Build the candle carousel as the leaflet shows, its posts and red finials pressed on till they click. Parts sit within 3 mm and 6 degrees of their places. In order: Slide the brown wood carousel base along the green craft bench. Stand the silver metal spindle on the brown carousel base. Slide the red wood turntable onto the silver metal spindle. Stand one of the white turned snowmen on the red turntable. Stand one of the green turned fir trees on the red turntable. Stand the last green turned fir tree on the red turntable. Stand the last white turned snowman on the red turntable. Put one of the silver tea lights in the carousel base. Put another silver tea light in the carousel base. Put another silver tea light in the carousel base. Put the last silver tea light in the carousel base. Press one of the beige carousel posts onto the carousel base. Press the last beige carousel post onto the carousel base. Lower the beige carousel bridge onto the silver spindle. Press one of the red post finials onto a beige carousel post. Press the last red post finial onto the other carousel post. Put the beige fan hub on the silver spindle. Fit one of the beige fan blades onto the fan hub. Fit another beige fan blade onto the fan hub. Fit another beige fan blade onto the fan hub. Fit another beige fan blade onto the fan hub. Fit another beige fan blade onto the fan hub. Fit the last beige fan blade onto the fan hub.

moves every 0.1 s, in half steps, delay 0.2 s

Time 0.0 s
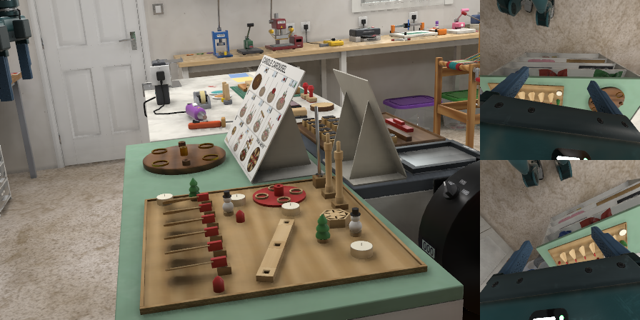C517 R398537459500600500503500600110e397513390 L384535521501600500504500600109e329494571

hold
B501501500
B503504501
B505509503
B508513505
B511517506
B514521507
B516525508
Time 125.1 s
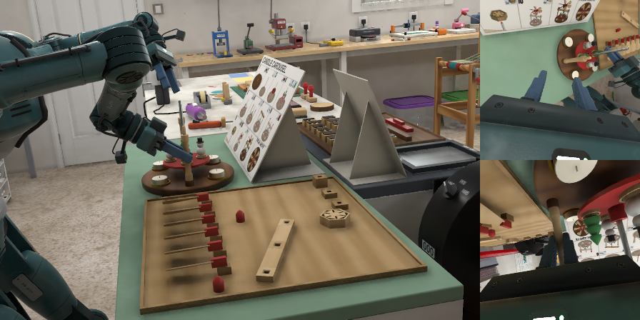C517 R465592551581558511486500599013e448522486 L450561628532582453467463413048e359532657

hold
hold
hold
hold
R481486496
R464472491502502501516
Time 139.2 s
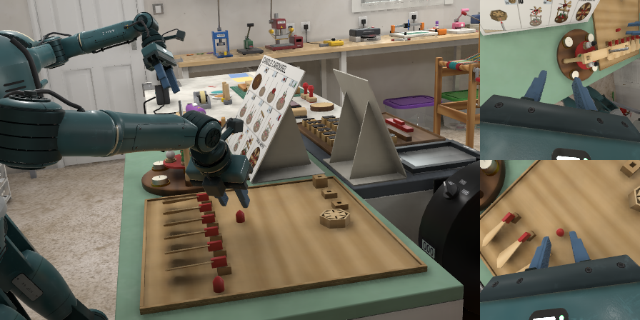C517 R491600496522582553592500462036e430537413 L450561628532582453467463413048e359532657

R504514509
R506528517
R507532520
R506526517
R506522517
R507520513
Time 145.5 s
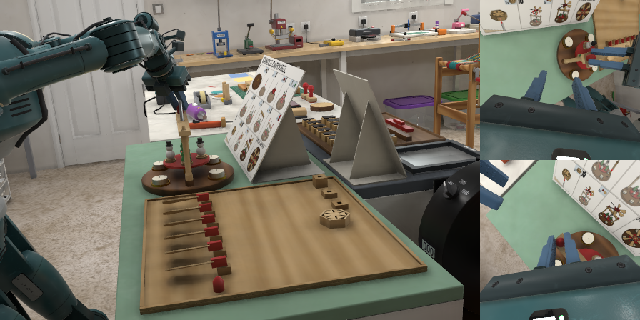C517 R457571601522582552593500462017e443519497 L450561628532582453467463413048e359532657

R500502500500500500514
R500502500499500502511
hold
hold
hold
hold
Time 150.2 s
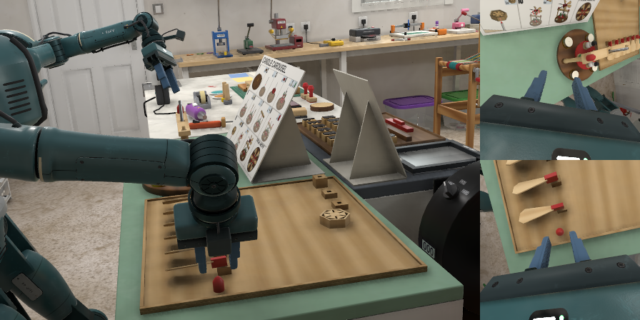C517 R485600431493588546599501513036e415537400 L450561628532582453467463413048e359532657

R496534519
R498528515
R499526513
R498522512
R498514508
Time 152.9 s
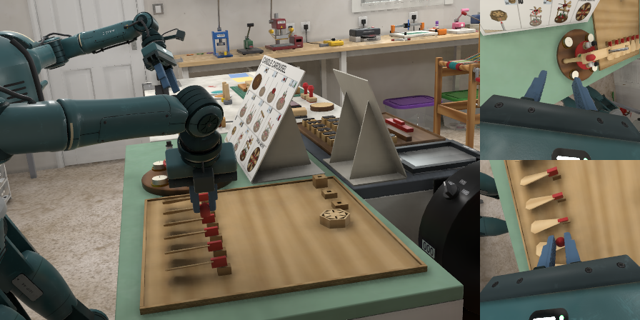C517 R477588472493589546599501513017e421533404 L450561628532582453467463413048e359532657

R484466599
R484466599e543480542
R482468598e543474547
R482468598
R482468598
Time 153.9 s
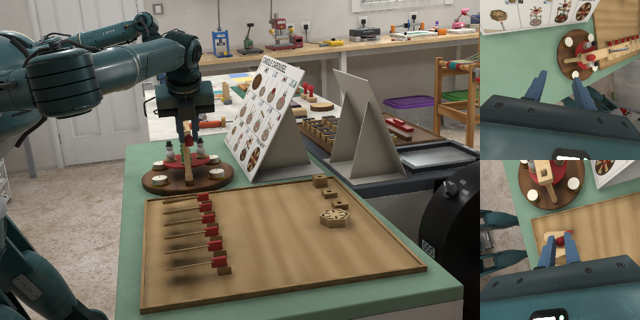C517 R468570525493589546599501513017e443523433 L450561628532582453467463413048e359532657

R483474596e521472581
R483486587
R488506562
R495518534
R498516512
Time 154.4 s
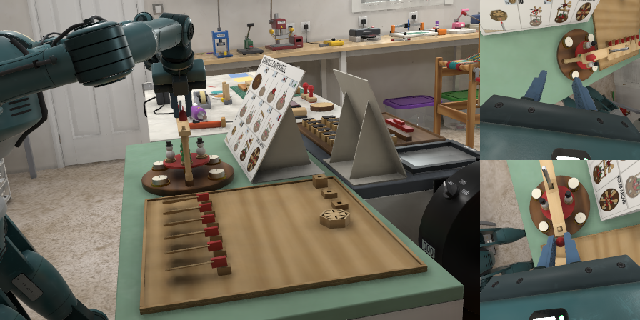C517 R463564550493589546599501513017e449518453 L450562628532582453467463413048e359532657

hold
hold
hold
R501506498
R501512498
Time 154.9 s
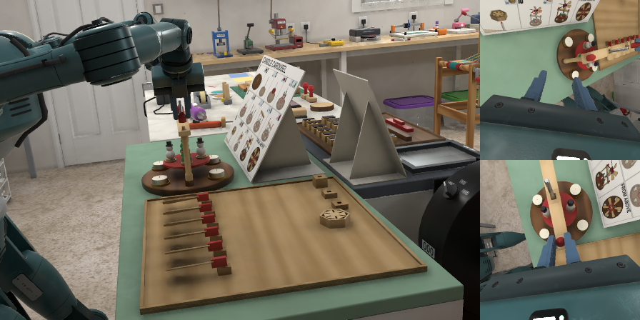C517 R462567553493589546599501513017e449519454 L450561628532582453467463413048e359532657

R500514500
R500516500
R500520500
R500522500
R500514500
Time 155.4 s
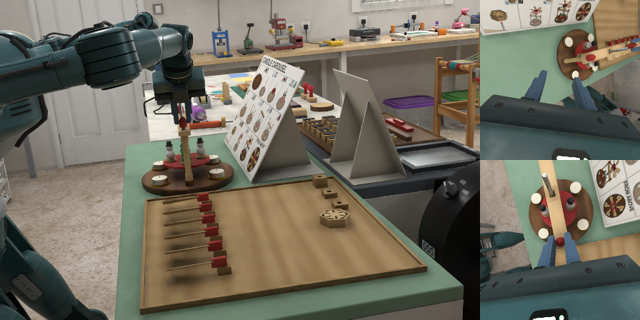C517 R462571553493589546599501513017e449521454 L450561628532582453467463413048e359532657

hold
hold
R500506500
R500502500
R500500500
R500498500
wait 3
R500500500
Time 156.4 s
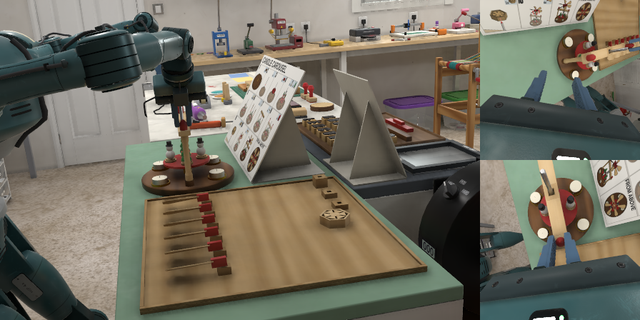C517 R463571553493589546599501513017e449521454 L450561628532582453467463413048e359532657

R500500500500500500514
R500502500500500500511
hold
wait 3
R501480489
R507462476500502500540
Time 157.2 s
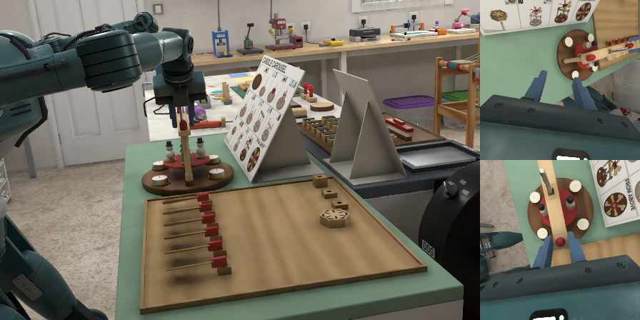C517 R463572553494589546599500513028e449521454 L450561628532582453467463413048e359532657

R528464458496512500540
R550484443493524501540
R565508438491534500535
R566526440489540499500
R563534446489542499500
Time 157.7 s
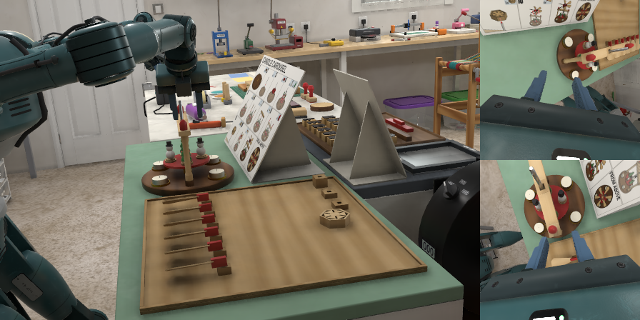C517 R470566543499590544600501501053e447518446 L450561628532582453467463413048e359532657

R559534448490544497500e493488484
R557532452493544496500
R554528452494544494500
R551530453497544494500
R552528456498544492500
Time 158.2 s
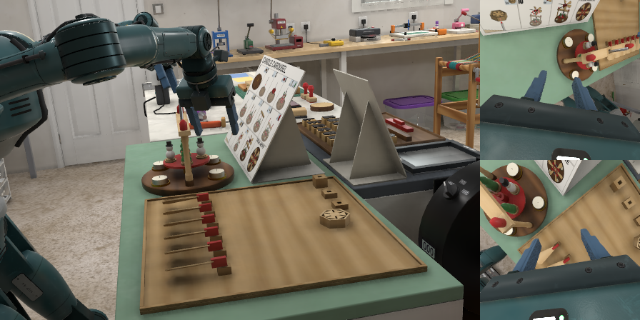C517 R486574529517593533592497462074e446516442 L450561628532582453467463413048e359532657

R551528458500542491500
R550526457501542489500
R550526457503542490500
R551526455504544489500
R551526455505544487500
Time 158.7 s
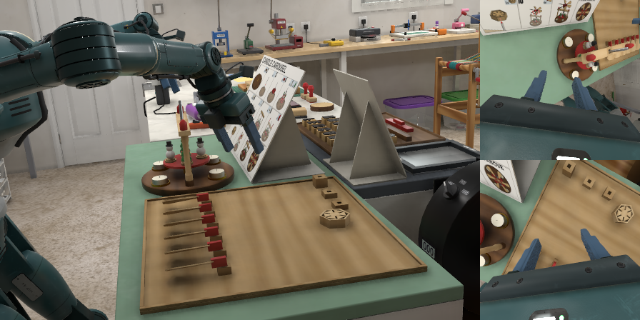C517 R500582517535591522569491429074e445518439 L450561628532582453467463413048e359532657

R551526455507542488500
R553526454510540487500
R555530451511540485500
R558530450512540484500
R561532449513538482500e503524499
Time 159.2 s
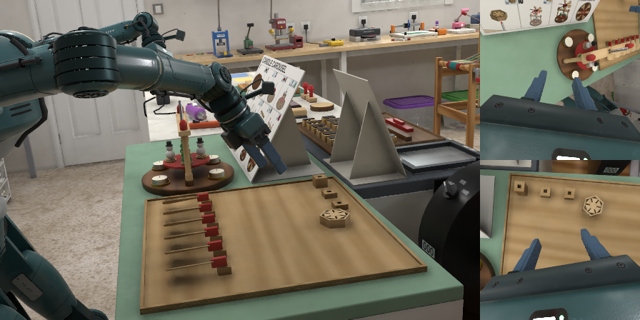C517 R514589504552585511535490407074e445522438 L450561628532582453467463413048e359532657

R565538449513536482500e504530505
R564542456513532485500e506538510
R552538469509520489500e507532516
R534528485504508493500e507524516
R516514495
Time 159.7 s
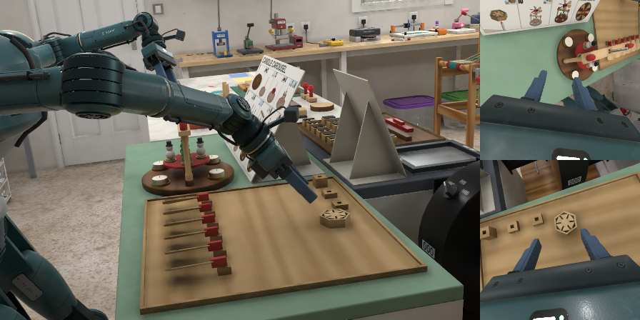C517 R531599492565576501502499400074e447531440 L450562628532582453467463413048e359532657

hold
R502498501500500500500
hold
hold
R512512500
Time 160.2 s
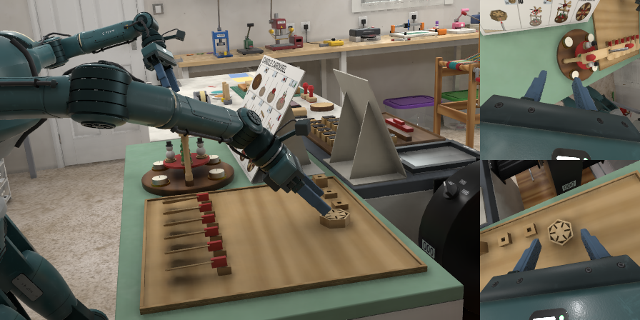C517 R534602490567574501501500400074e447532441 L450561628532582453467463413048e359532657

R521524500
R522530501
R522524501
R519522499
R516518500
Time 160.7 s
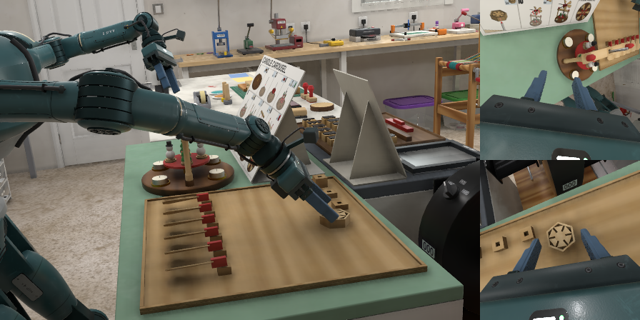C517 R540607491567574501501500400074e449537446 L450561628532582453467463413048e359532657

R509512500
hold
hold
R500498500500500500466
hold
hold
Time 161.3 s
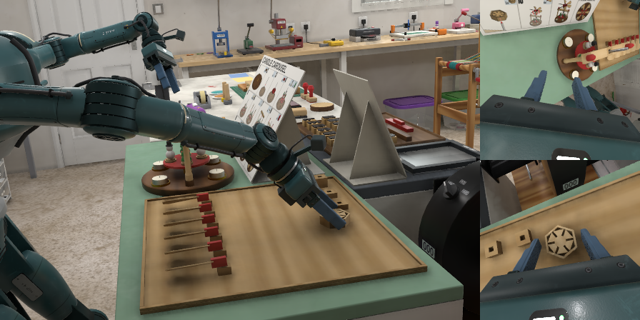C517 R541610491567574501501500400074e449539448 L450561628532582453467463413048e359532657

hold
hold
hold
hold
hold
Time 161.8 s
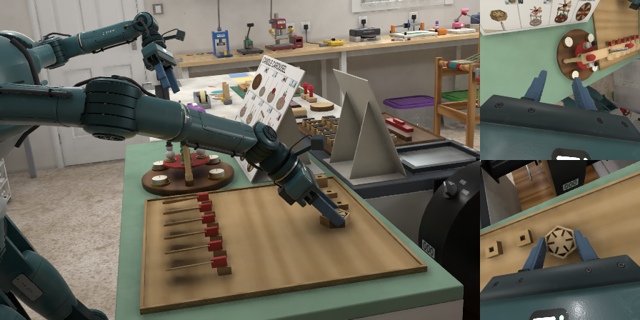C517 R541609491567574501501500400051e449539448 L450561628532582453467463413048e359532657

R499480502
R493460508
R475444527
R455440548
R442444562500498500500
R437452568e498460503
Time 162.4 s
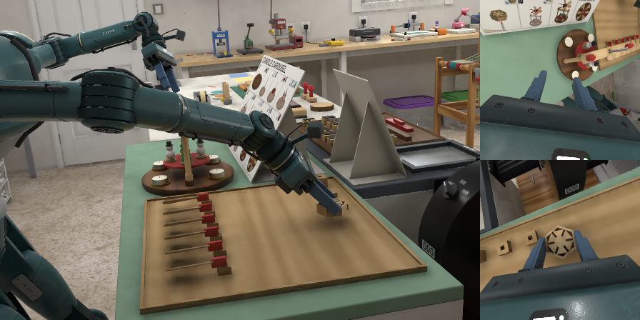C517 R538600495567574501501500400051e449532446 L450561628532582453467463413048e359532657

R435458571500498500500e501464514
R432458572499496502500e501464519
R432458572499496502500
R432458572500496500500
R434460573500496500500
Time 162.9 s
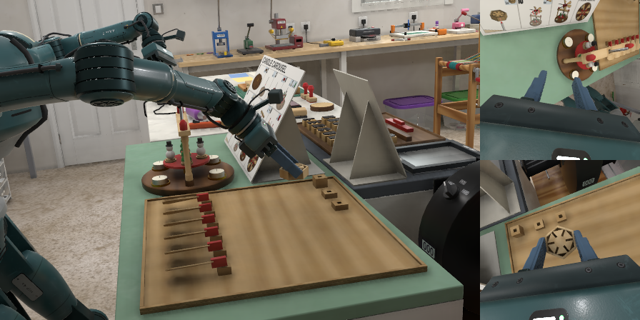C517 R520587513567574502504500400051e449523449 L450561628532582453467463413048e359532657

R435458571499496502500
R434458573499496502500
R434458573500496500500e499470547
R432458572500496500500e496466553
R432458572500496500500
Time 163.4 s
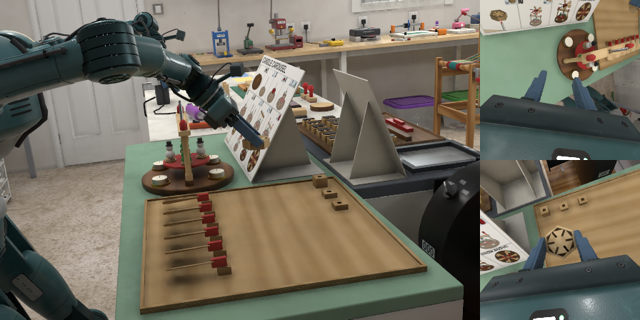C517 R502576532567575504507500400051e449516460 L450561628532582453467463413048e359532657

R434458573500496500500
R434458573500496500500
R432458572
R432458572500496500500
R434458573
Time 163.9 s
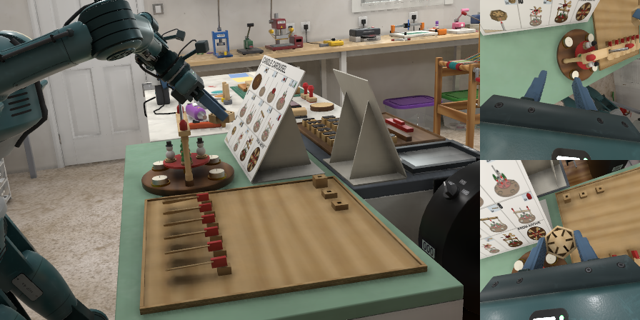C517 R484565552567574507511499401051e447509476 L450561628532582453467463413048e359532657

R435460571500496500500
R436466569
R439476564500498500500
R455498548
R476516526
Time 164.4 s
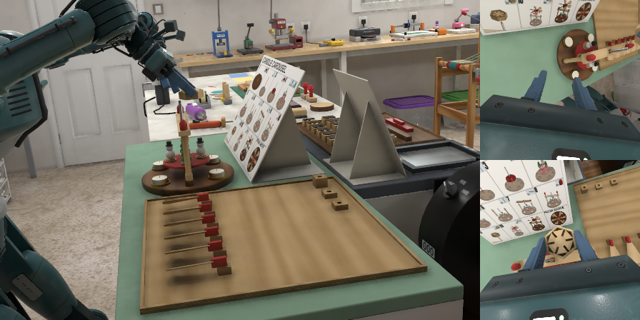C517 R466555571567574508513499401051e440504494 L450561628532582453467463413048e359532657

R492516509
hold
R500500500
hold
hold
R500506500
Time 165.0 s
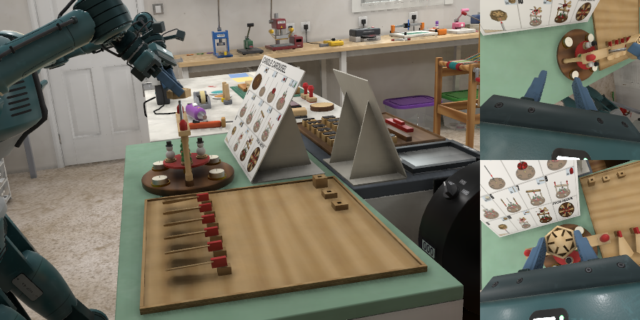C517 R461556576567574508513499401051e439505498 L450561628532582453467463413048e359532657

R500512500e500500500
R500514500
R500514500
R500520500
R501524498502500501500
R501516498
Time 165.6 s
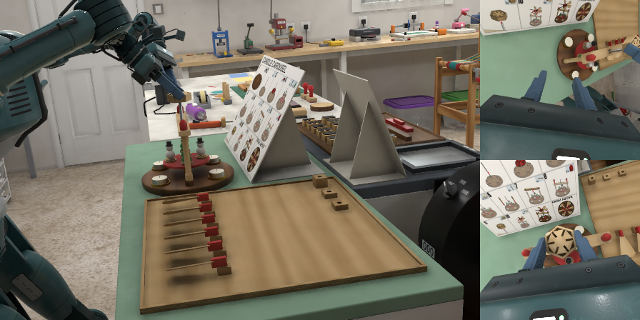C517 R461560576567574508513499401051e439507498 L450561628532582453467463413048e359532657

hold
hold
hold
R500502500499500502514
R500502500499500502511
hold
